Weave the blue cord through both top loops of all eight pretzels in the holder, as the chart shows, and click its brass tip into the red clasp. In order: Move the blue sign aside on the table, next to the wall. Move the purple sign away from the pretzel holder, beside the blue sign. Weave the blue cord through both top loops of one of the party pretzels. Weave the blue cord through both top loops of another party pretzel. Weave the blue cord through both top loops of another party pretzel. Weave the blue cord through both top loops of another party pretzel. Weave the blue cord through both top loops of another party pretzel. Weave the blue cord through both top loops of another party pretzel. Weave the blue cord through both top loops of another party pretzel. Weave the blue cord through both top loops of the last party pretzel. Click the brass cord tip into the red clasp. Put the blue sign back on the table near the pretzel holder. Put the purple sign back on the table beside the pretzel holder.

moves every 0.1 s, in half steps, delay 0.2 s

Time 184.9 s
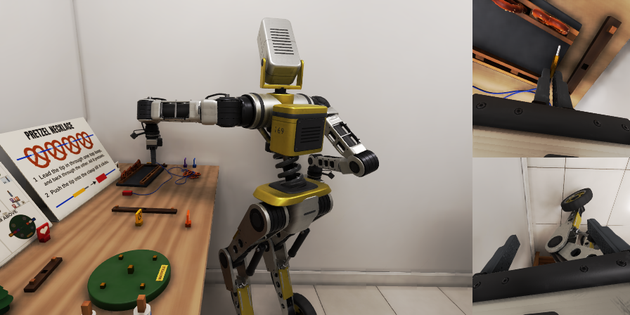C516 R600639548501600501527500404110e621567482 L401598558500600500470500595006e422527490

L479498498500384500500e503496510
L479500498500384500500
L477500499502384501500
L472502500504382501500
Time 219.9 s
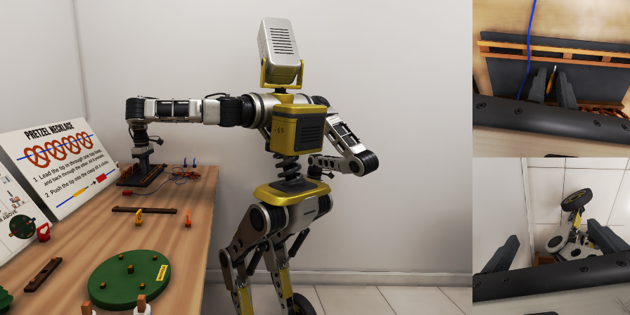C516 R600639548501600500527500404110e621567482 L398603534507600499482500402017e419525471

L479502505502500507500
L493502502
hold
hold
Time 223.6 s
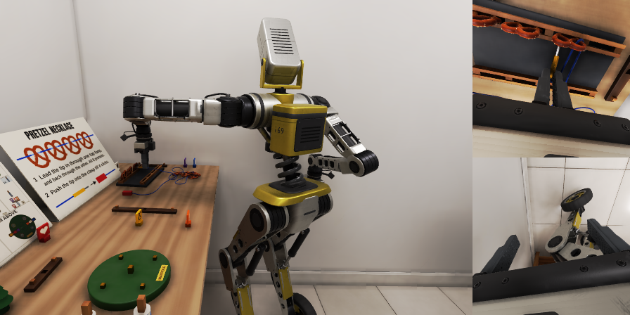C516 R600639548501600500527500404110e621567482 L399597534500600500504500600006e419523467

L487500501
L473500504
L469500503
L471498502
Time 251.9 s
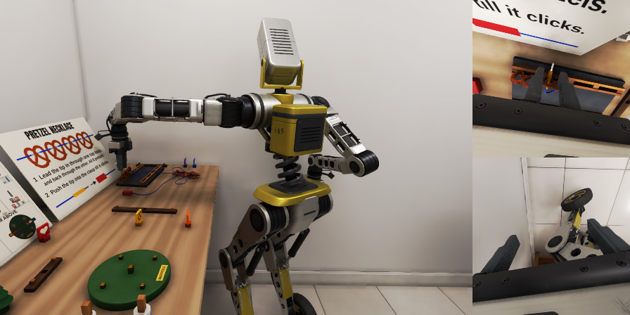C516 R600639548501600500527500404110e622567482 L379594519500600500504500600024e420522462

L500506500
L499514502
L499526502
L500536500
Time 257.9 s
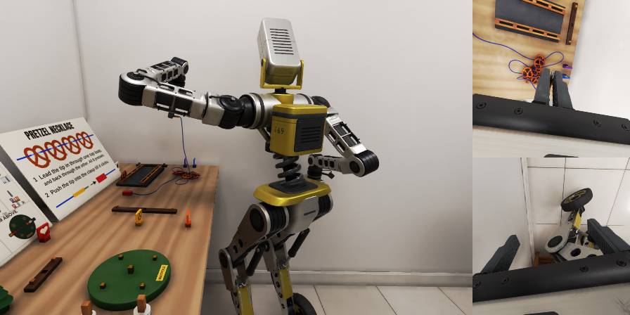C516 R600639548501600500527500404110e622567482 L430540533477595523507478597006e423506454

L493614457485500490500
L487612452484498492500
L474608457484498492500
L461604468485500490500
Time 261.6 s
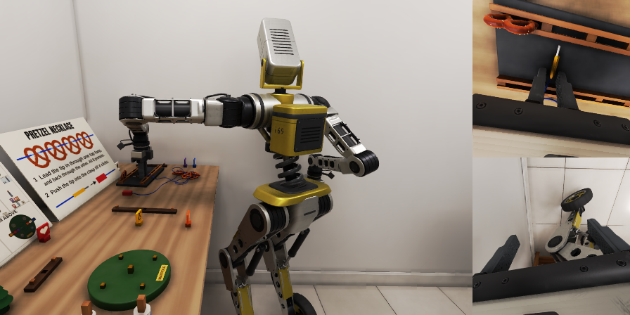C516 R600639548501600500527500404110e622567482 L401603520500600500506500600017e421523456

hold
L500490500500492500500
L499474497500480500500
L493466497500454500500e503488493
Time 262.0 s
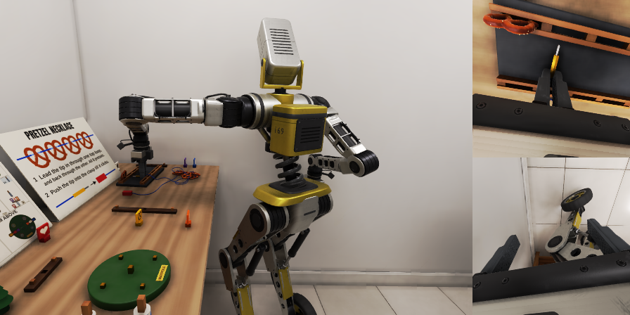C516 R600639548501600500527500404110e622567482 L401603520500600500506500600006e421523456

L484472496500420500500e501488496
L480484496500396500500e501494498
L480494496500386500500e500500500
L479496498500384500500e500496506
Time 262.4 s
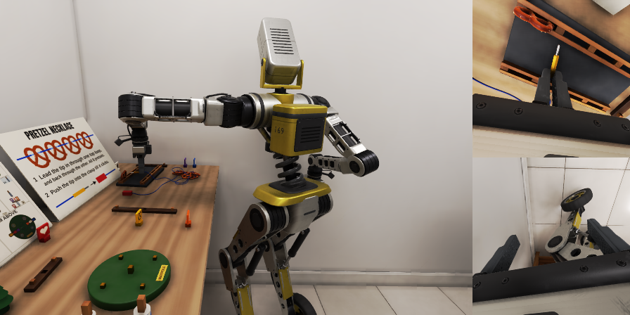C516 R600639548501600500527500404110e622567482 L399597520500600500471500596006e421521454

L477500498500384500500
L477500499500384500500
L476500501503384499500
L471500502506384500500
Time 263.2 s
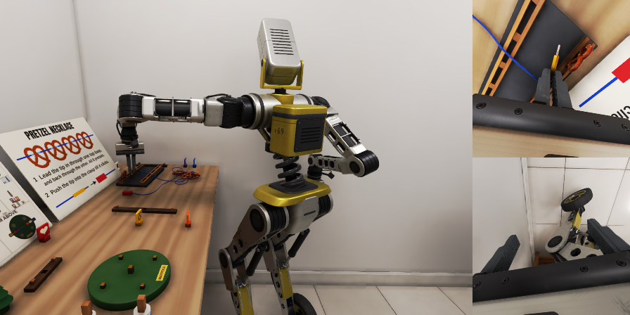C516 R600639548501600500527500404110e622567482 L388597519498600503411500454006e421521456

L441486507508402514500
L445488498505422510500e498494523
L452494479503450508500e498492510
L466498465502476505500e501500487
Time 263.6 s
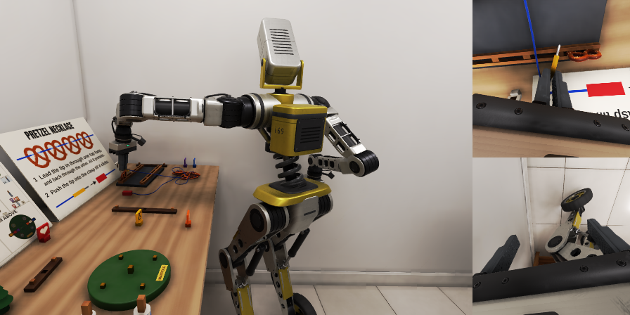C516 R600639548501600500527500404110e622567482 L377595521487599503472500404006e420521459

L483500455499492502500e505502470
L498500463499498502500
L502500477
L503500488
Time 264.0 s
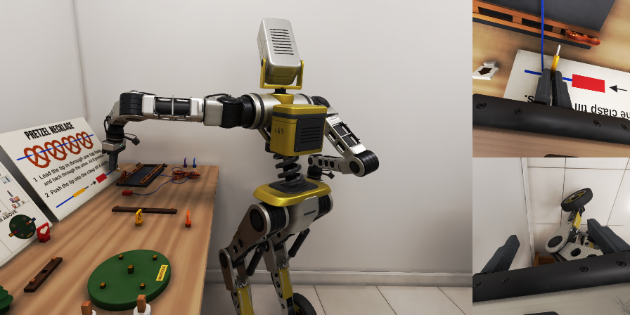C516 R599640548501600501527500404110e622567482 L370594514483598501496500400006e420520458

hold
L500500500
hold
hold
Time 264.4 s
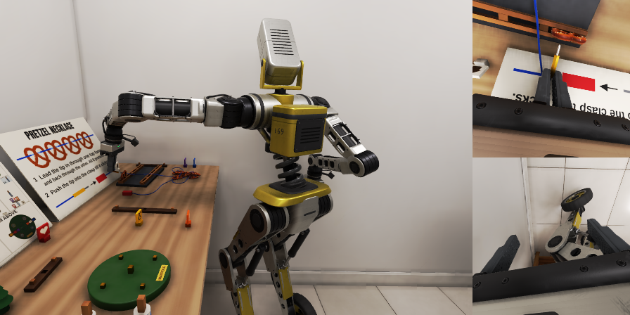C516 R600639548501600500527500404110e622567482 L370594511482598501496500400006e421520454

hold
L513506501498500489500
L527510502498500478500
L532510502500500478500
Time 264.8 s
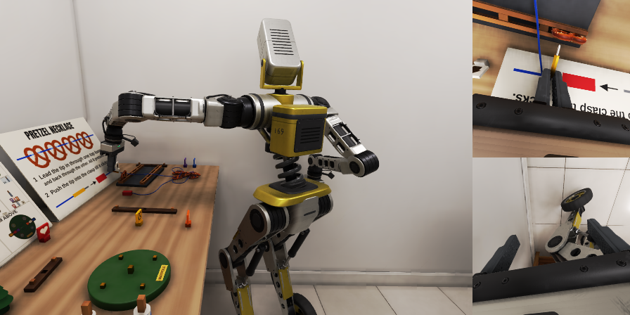C516 R600639548501600500527500404110e622567482 L370594511482598501496500400006e421520454

L529506498500500483500
L527504498501500487500
L524504499498500493500
L522504500
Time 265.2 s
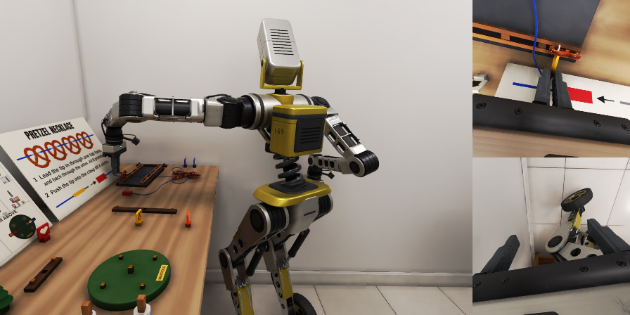C516 R600639548501600500527500404110e622567482 L376596511497600500496500400006e421521456

L514504501
L508502501
L504500500500500500512
L500500500
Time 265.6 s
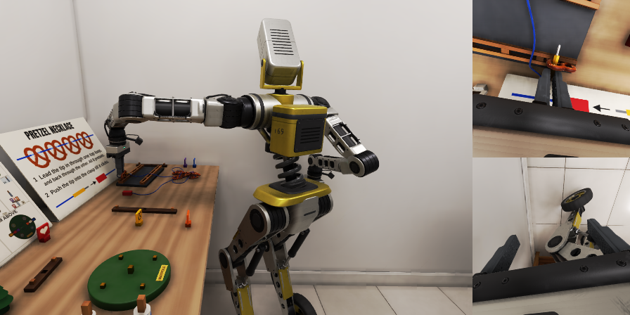C516 R600639548501600500527500404110e622567482 L380597511500600500496500400006e421521455

hold
hold
L500498500
L500484500
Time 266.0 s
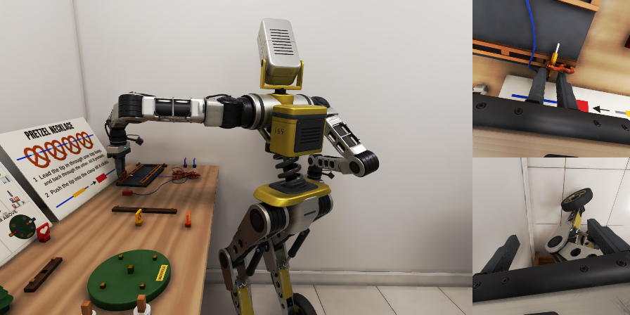C516 R600639548501600500527500404110e622567482 L381597511500600500496500400018e421521455

L500468500
L502464501
L508468501500500500506
L527480508
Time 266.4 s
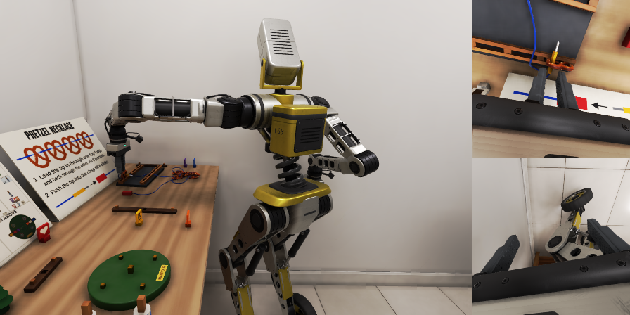C516 R600639548501600500527500404110e622567482 L381593511500600500496500400018e421520454

L542492514
L539504511
L526512504
L513524499
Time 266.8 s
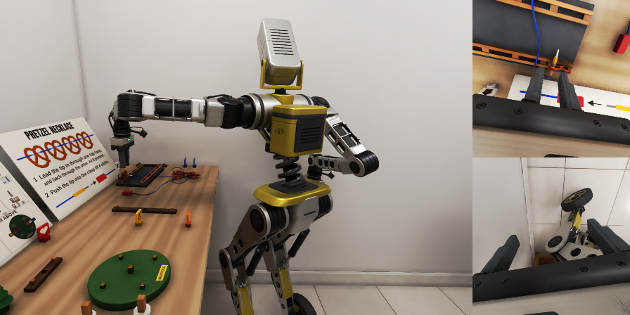C516 R600639548501600500527500404110e622567482 L386589513499600500496500400024e422520452

L503530499
L500520500
hold
hold
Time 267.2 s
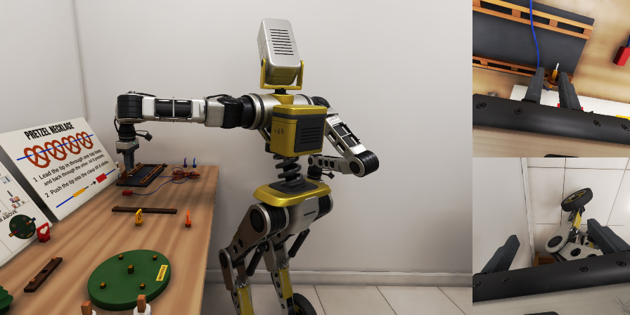C516 R600639548501600500527500404110e622567482 L390593513499600500496500400024e422521451

hold
hold
L498502493500500500494
L499508487
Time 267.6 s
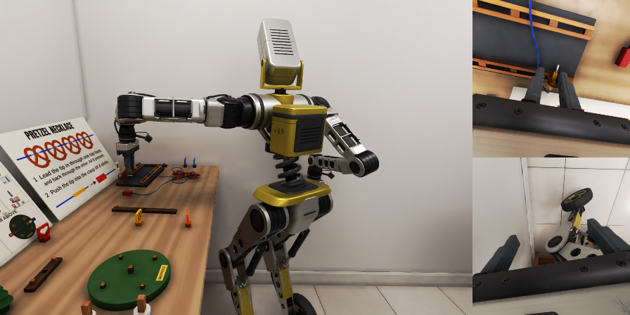C516 R600639548501600500527500404110e622567482 L390594513500600500496500400024e422521451

L500522489
L500530496
L498524499e500498506
L500512500500500500482e500492504
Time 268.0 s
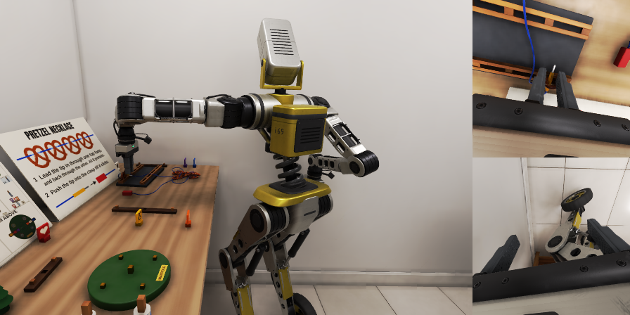C516 R600639548501600500527500404110e622567482 L389595511500600500496500400018e422522450

Le499496502
hold
hold
L503500499
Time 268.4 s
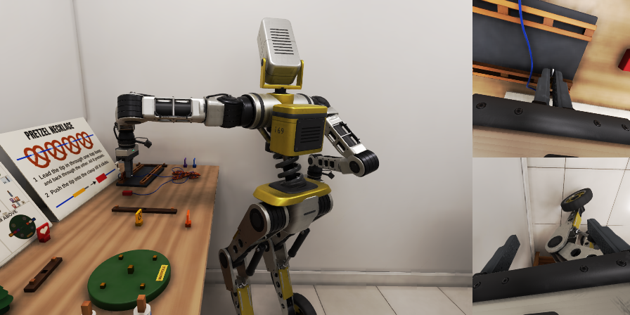C516 R600640548501600500527500404110e622567482 L389599511499600500496500400006e422521451

L511498498
L520496499
L529496498
L533500498501500498500
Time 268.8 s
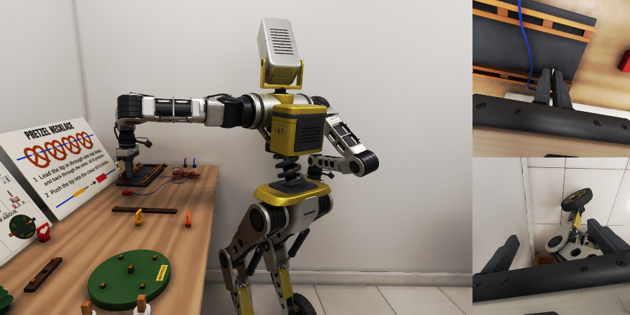C516 R600639548501600500527500404110e622567482 L390599511500600500496500400006e422521450

L528504494500500494500
L519508490500500489500
L512514485500500489500
L508518486499500491500
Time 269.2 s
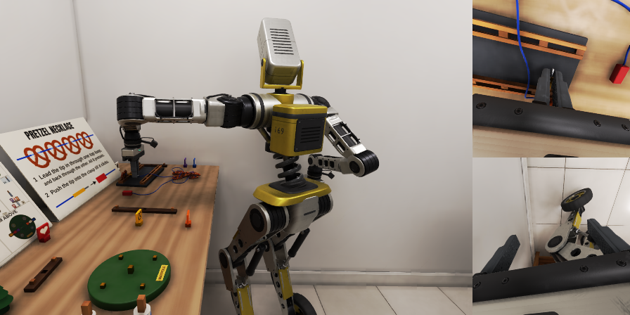C516 R600639548501600500527500404110e622567482 L397599510501600500496500400006e423522447

L506516491
L503510497500500500511
L503504499
hold
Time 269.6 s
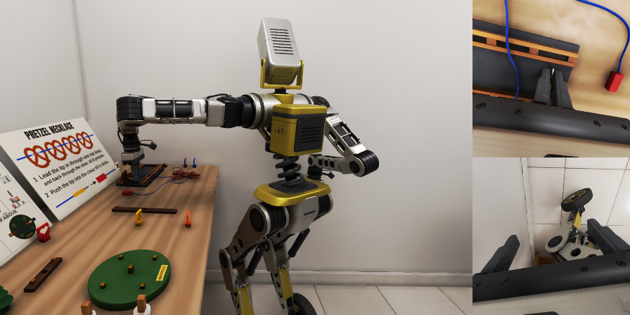C516 R600639548501600500527500404110e622567482 L399603508508600500496500400006e423523447

hold
L497500501
L485498500500500504500
L471498502501500509500
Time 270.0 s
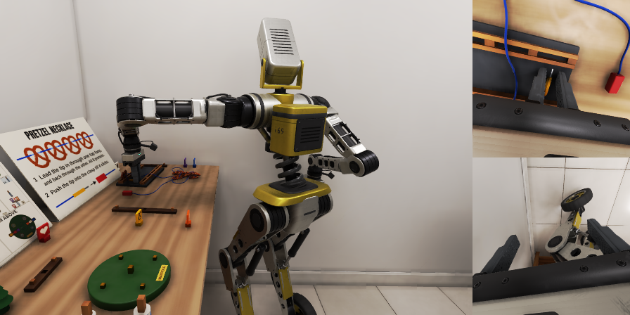C516 R600639548501600500527500404110e622567482 L399603508507600500496500400017e423523447

L464498503500500511500
L467500502501500509500
L480502501
hold
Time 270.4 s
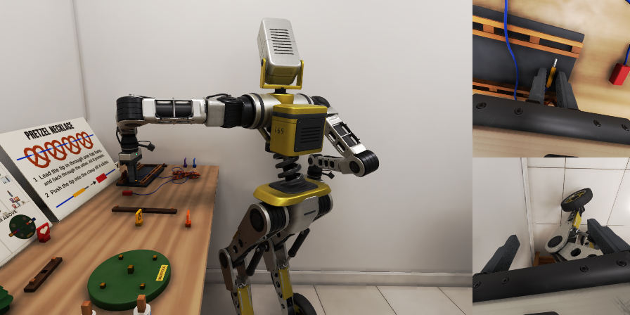C516 R600639548501600500527500404110e622567482 L394603508502600500496500400017e423523448

hold
hold
L495500502500506500500
L490502503500512500500
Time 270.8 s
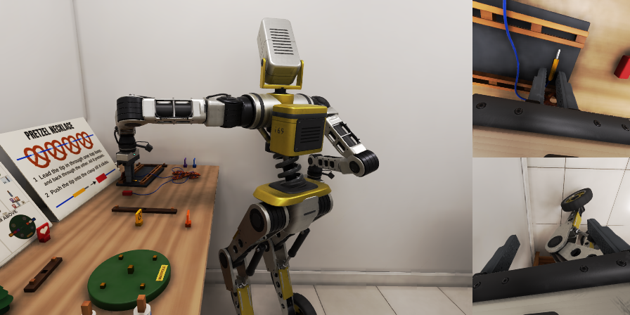C516 R600639548501600500527500404110e622567482 L391603508500600500496500400017e423523448

hold
L497500501499502502483
hold
L500500500500500500500
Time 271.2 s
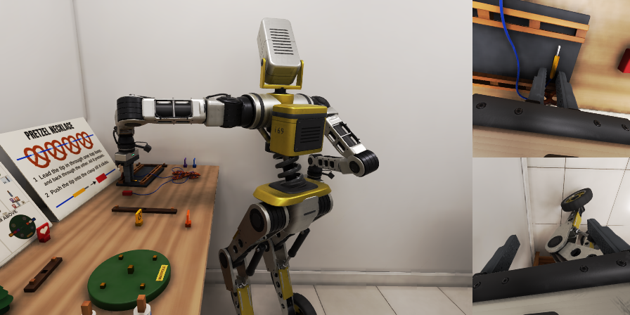C516 R600639548501600500527500404110e622567482 L390603508500600500491500400017e422523449

hold
L502498501500506500500
L505486504500538500500
L506472507500572500500
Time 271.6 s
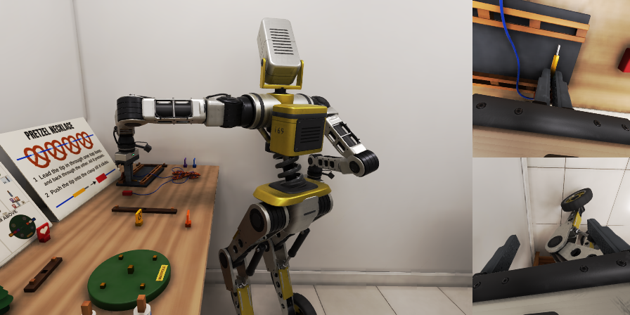C516 R600639548501600500527500404110e622567482 L390603508500600500490500400006e422523449

L510470506500588500500
L513474505500590500500
Re500500500 L511480504498590499500e501490496
L509484504498590499500
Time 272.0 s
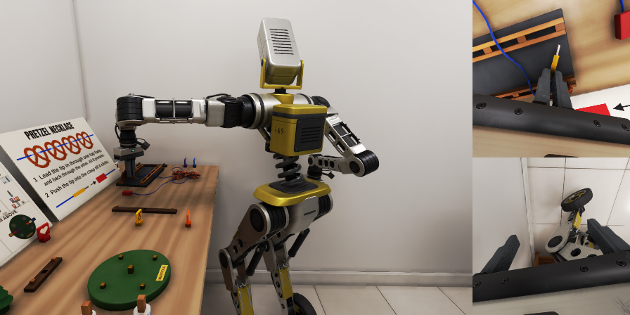C516 R600639548501600500527500404110e622567482 L392598510499600500441500420006e423522448

L512490503500590500500
L511498498500590500500
L511500498500590500500
L512500496498590499500
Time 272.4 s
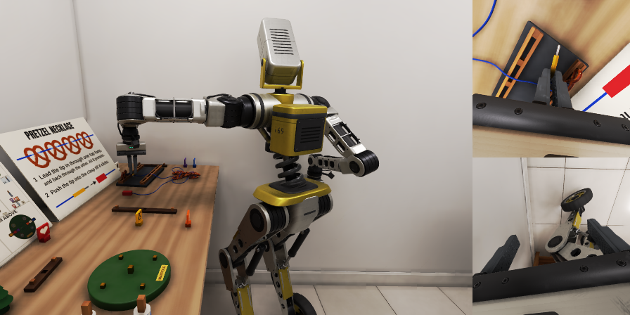C516 R600639548501600500527500404110e622567482 L394595510500600500403500475006e423521447

L511500494498590499500
L510500491500590500500
L510500491500590500500
L508500490500590500500
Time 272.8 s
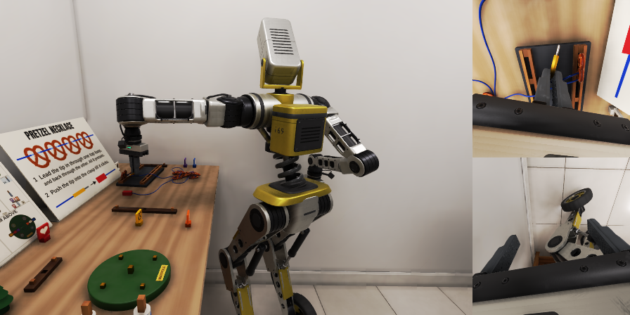C516 R600639548501600500527500404110e622567482 L397595510500600499406500534006e424522445

L504502489500590500500e504498491
L503508488500590500500e503498493
L500510489500592500500e502500494
L497510490500586500500
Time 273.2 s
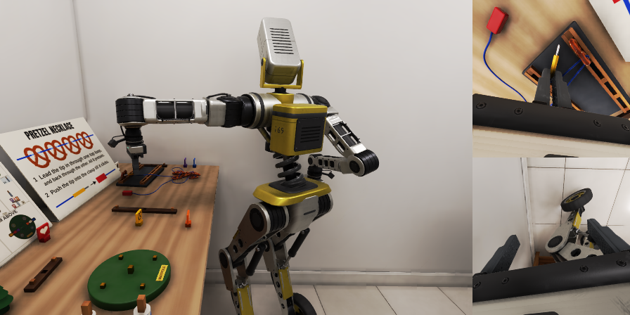C516 R600639548501600500527500404110e622566482 L398595507500600500448500586006e425522443

L498506493500552500500
L499502497500518500500
hold
hold
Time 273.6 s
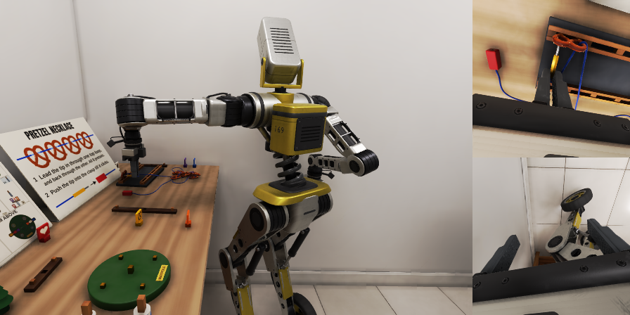C516 R600639548501600501527500404110e621566482 L398597505500600500503500600006e425523441

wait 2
L487502501
L473502502
L471500504
L471498504
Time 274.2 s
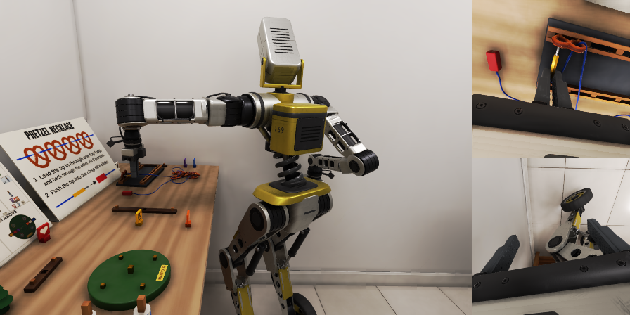C516 R600639548501600500527500404110e621566482 L397597505499600500504500600006e425523442

L473500502
L476502501
L482502502
L489502500
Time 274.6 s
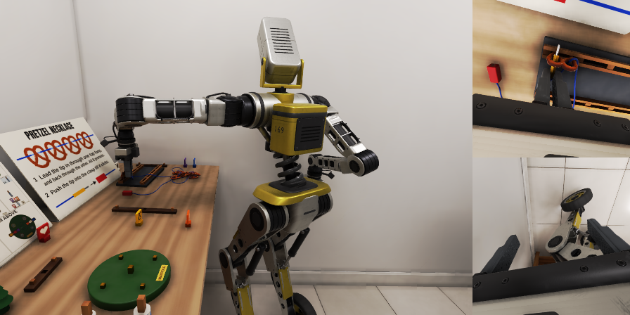C516 R600639548501600500527500404110e621566482 L391597506500600500504500600006e424522445

hold
L498500499500500500512
L500500500
hold
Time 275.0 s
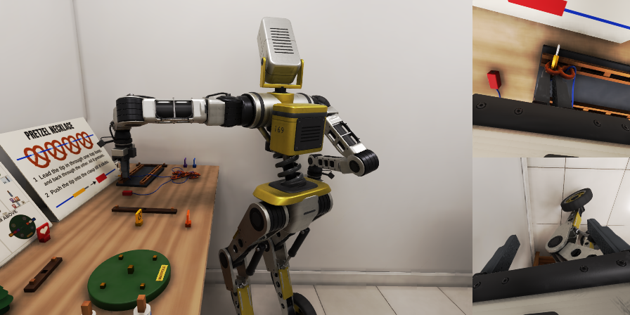C516 R600639548501600500527500404110e621566482 L388598506500600500504500600006e423522446

hold
L500498500
L500484500
L502468501
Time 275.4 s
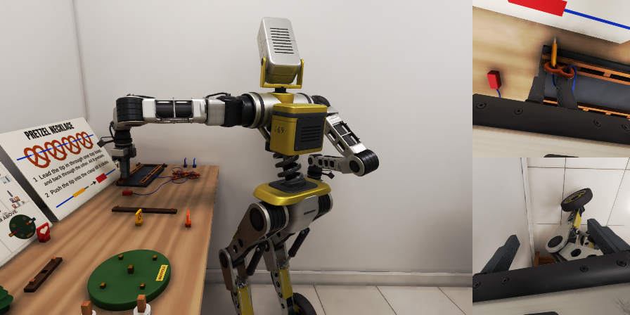C516 R600639548501600500527500404110e621566482 L388598506500600500504500600018e423522446

L500460500
L492462499500500500506
Re500502500 L469474497e496488509
L452490492
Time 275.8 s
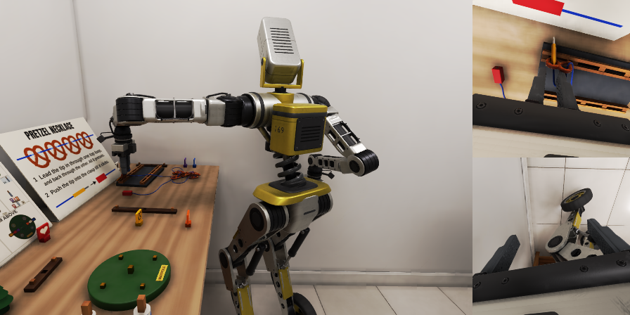C516 R600639548501600500527500404110e621566482 L388593506500600500504500600018e424522445

L457504496
L475514499
L487522499
L496528500
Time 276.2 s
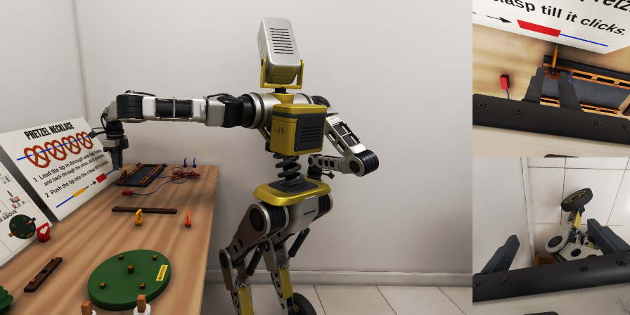C516 R600639548501600500527500404110e621566482 L380589505500600500504500600024e423520448

L500520500
hold
L500500500
hold
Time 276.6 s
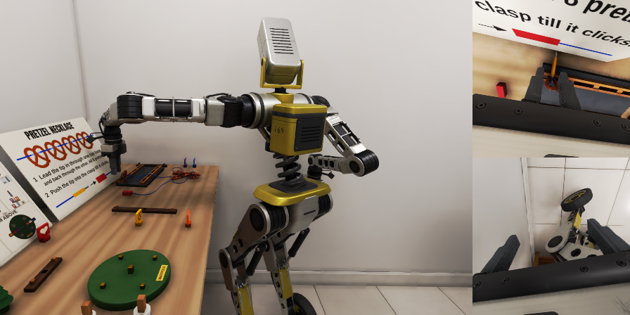C516 R600639548501600500527500404110e621566482 L379594505500600500504500600024e422521450

L499502502500500500494
L498506506
L498514510
L500534506
L499550502
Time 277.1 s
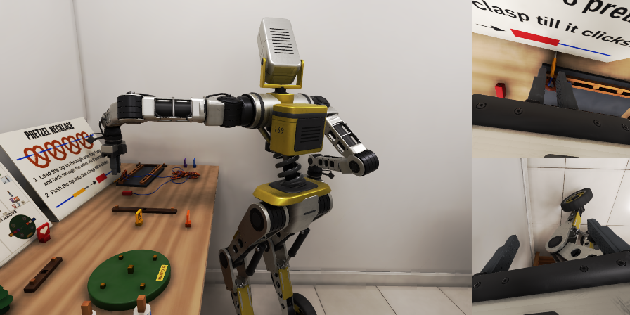C516 R600639548501600500527500404110e621566482 L378594505500600500504500600017e422521451

L498538499
L500516500500500500482
hold
hold
